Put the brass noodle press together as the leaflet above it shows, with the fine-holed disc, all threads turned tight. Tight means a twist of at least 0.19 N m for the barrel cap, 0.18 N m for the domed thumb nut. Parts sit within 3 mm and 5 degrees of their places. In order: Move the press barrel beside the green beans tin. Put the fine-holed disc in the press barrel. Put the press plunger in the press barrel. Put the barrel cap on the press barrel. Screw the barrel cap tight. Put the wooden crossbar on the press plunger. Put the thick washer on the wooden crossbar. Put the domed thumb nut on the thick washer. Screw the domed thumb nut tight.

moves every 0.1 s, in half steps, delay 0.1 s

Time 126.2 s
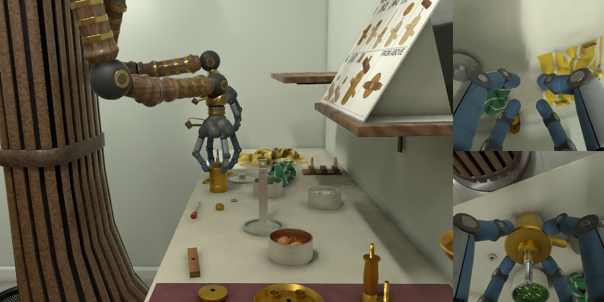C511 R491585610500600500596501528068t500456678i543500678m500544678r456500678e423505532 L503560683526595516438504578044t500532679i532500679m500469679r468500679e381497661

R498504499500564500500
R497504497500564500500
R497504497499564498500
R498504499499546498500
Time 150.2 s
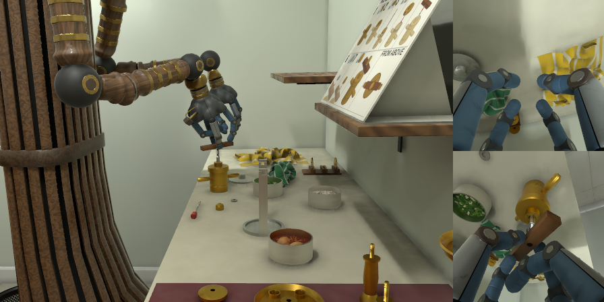C511 R491563611527592528472480594017t500480679i475500626m508517683r455500679e409508508 L503560683526595516438504578044t500532679i532500679m500469679r468500679e381497661

R498480499t500501499m501495498
R498482499t500503497m501495498
R498488499t500506496m501496498
R499492498t500508496m501495498
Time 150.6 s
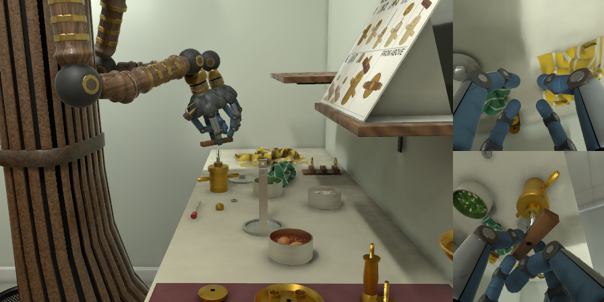C511 R491559611527592528472480594017t500479679i475500626m509516682r455500679e409508509 L503560683526595516438504578044t500532679i532500679m500469679r468500679e381497661

R499494498
hold
hold
hold
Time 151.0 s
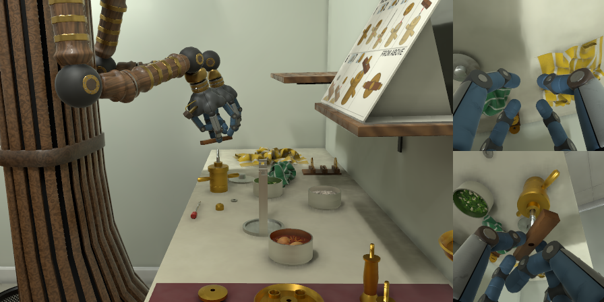C511 R491558610527592528473480594016t500482677i475500626m511518683r455500679e409508509 L503560683526595516438504578044t500532679i532500679m500469679r468500679e381497661

R498500499501504502500
R498504499503506505500
R499508498504510507500
R501510498504514509500
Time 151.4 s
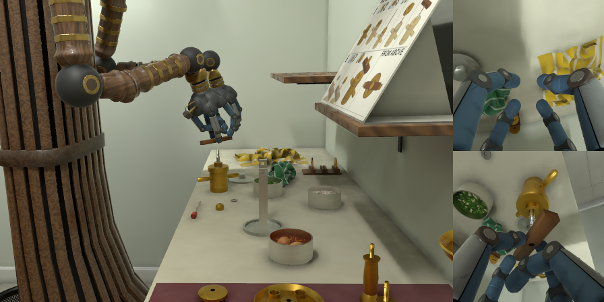C511 R491559611525593528476478595016t500482677i475500626m511518683r455500679e409508510 L503560683526595516438504578044t500532679i532500679m500469679r468500679e381497661

R501512498507516511500
R501512498506514509500
R501510498504510507500
R499510498503506505500
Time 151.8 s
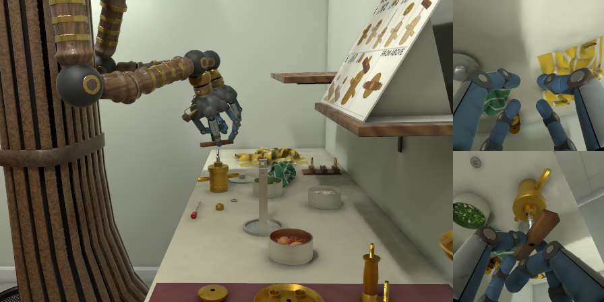C511 R492562611522593529488473595016t500482677i475500626m511518683r455500679e410508511 L503560683526595516438504578044t500532679i532500679m500469679r468500679e381497661

R498508499502504501500
R498504499
hold
hold
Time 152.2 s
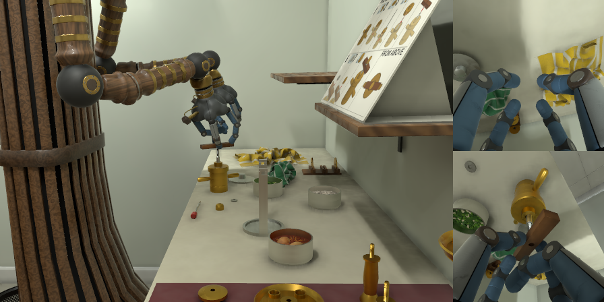C511 R492564611521593530491471595016t500482677i475500626m511518683r455500679e410508511 L503560683526595516438504578044t500532679i532500679m500469679r468500679e381497661

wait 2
R497500497
R497502497
hold
R498504499
R498506499
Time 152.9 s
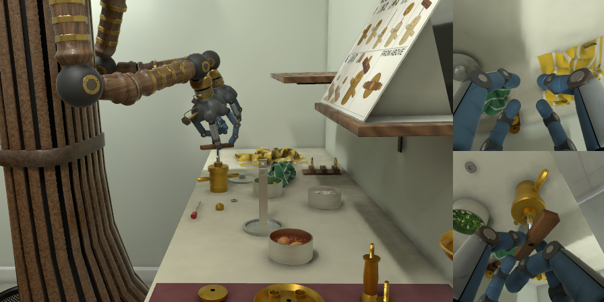C511 R492564610521593530491471595016t500482677i475500626m511518683r455500679e409508510 L503560683526595516438504578044t500532679i532500679m500469679r468500679e381497661

R499506498
R499506498
hold
R498502499t500497502
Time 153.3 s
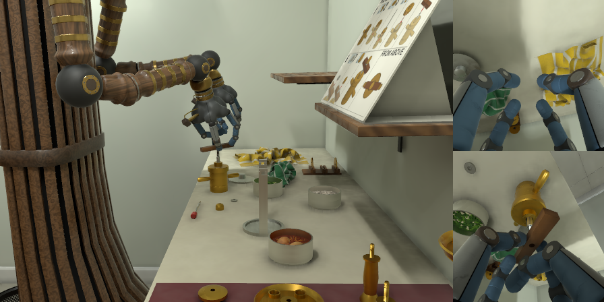C511 R492565610521593530491471595015t500483677i475500626m512518683r455500679e409508510 L503560683526595516438504578044t500532679i532500679m500469679r468500679e381497661

Rt500495504m499493498
Rt500493505m500494498
Rm501495498
R497496497t500500499
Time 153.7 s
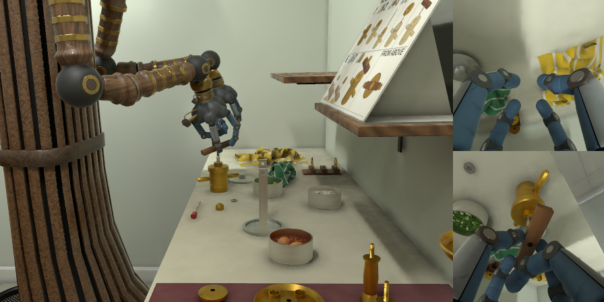C511 R492566611521593530491471595019t500476682i475500626m512515682r455500679e409508510 L503560683526595516438504578044t500532679i532500679m500469679r468500679e381497661

R497492497t500504497m501496499
R498488501m501496499
R497484503t500507496
R495482505t500508495m501495498
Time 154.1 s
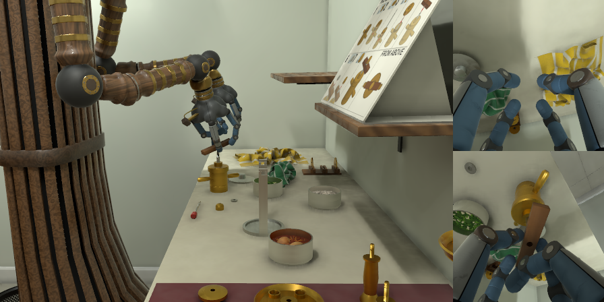C511 R492564611521593530491471595017t500478680i475500626m514514683r455500679e409508510 L503560683526595516438504578044t500532679i532500679m500469679r468500679e381497661

R495482505t500510495
R495486505t500510495m501495498
R495492503
R496496501
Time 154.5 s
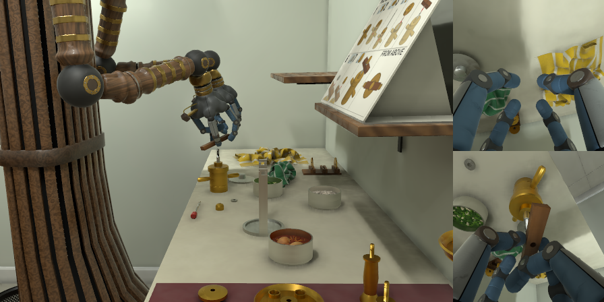C511 R491561612521593530491471595013t500484677i475500626m518517683r455500679e410508512 L503560683526595516438504578044t500532679i532500679m500469679r468500679e381497661

hold
hold
R499498498501502504500
R499500498500504506500
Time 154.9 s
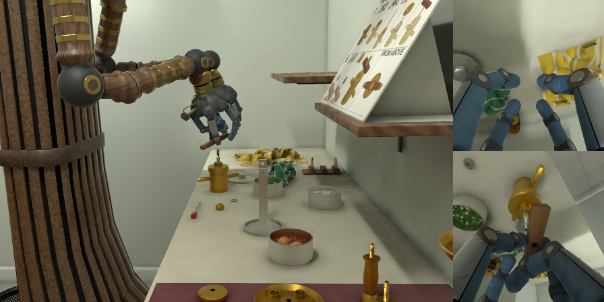C511 R491561612521593530491471595013t500485676i475500626m519517684r455500679e410508512 L503560683526595516438504578044t500532679i532500679m500469679r468500679e381497661

R501502498499508511500
R503502495499512513500
R505502495500514515500
R505502495500512516500
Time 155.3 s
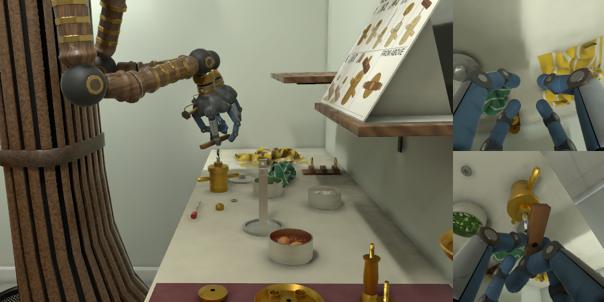C511 R491561612515595528501471596013t500485676i475500626m519517684r455500679e411508516 L503560683526595516438504578044t500532679i532500679m500469679r468500679e381497661

R503502495500512516500
R503504495500512515500
R505504495500512515500
R502504493500512515500
